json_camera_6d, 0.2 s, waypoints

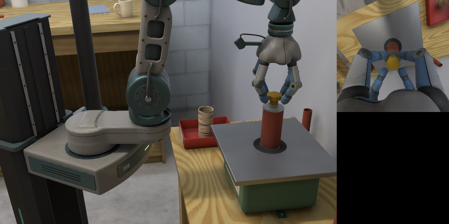R 281 -49 987, 4 90 44, 85 -27 46, 50, tips 0 -34 158, 34 0 158, 0 34 157, -34 0 158. Base. Camera 712, -4 -90 -44
{"arm": {"position": [0.281, -0.049, 0.987], "rotation": [-0.532, -0.352, 0.770, 0.846, -0.266, 0.462], "gripper": 0.050, "thumb": [0.000, -0.034, 0.158], "index": [0.034, 0.000, 0.158], "middle": [0.000, 0.034, 0.157], "ring": [-0.034, 0.000, 0.158]}, "base": [0.000, 0.000, 0.000]}

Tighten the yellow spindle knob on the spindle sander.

{"arm": {"position": [0.281, -0.049, 0.987], "rotation": [-0.854, -0.196, 0.482, 0.519, -0.397, 0.757], "gripper": 0.050, "thumb": [0.000, -0.034, 0.158], "index": [0.035, 0.000, 0.158], "middle": [0.000, 0.035, 0.157], "ring": [-0.035, 0.000, 0.158]}, "base": [0.000, 0.000, 0.000]}
